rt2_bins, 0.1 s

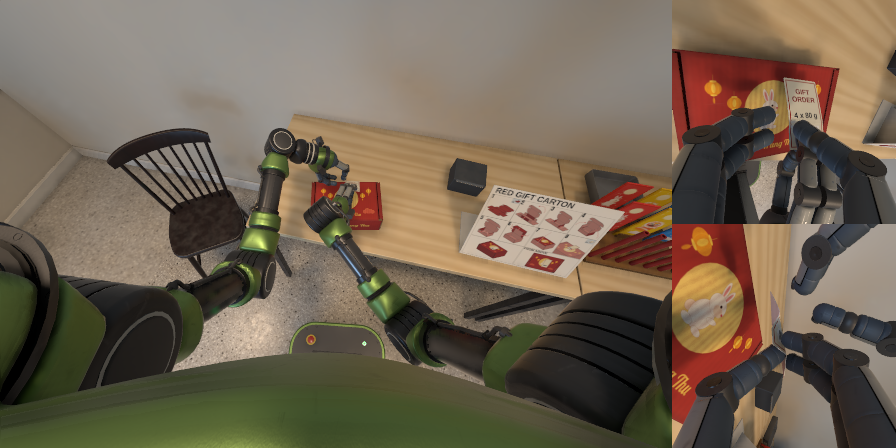R 585 -13 963, 89 -30 -34, 38 11 92, 0, tips 0 -7 145, 12 6 147, -12 6 147. L 617 32 984, 12 -42 -90, 6 -90 42, 16, tips 0 17 146, 12 -16 146, -12 -16 147. Base. Camera 96 5 1694, 44 3 -90, 7 -100 0

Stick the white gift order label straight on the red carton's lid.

0 126 128 123 129 128 130 255 128 128 128 128 128 128 128 128 128 129 124 126 122 132 125 222 128 128 128 128 128 128 128 128 128 128 128 128
